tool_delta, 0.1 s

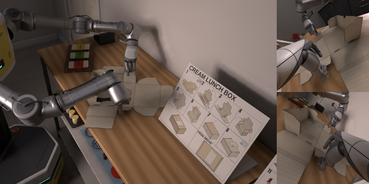R -73 885 1045, 2 99 16, 11 -16 98, 19, tips 16 29 121, 17 81 123, 7 47 80, -11 44 72. L -49 885 1337, 0 99 -16, 5 16 99, 19, tips 16 -29 122, 17 -81 124, 7 -47 80, -10 -44 71. Base. Camera 920, 0 60 80, 100 0 0

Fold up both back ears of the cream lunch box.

R501498512499500500503t499497501i500500500m500500500r500499500 L501503512501500500503t499504501i500500500m500500500r500500500 B500500500
